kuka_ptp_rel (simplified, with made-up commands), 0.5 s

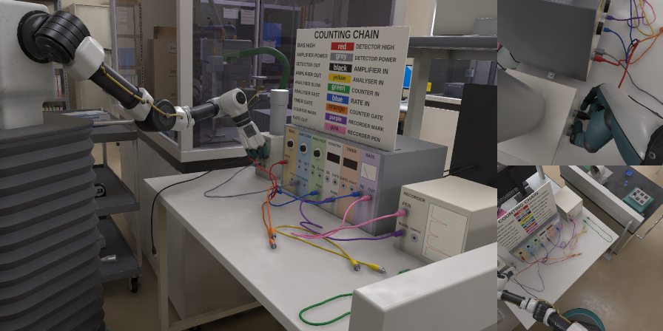R joints 45 12 51 -15 -83 131, 629 -429 891, 59 5 -80, -50 -76 -42, 12, tips 17 28 106, 17 66 108, 6 43 74, -10 41 63, -22 40 58. Torso joints 380. Base. Camera -703 -1078 1266, 85 45 -27, 47 -88 3

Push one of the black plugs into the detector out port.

GRIP(11.8)
SET_middle({middle_x 0.0, middle_y 0.1, middle_z 1.1})
SET_ring({ring_x 0.0, ring_y 0.0, ring_z 1.5})
SET_little({little_x 0.9, little_y -0.1, little_z 1.2})
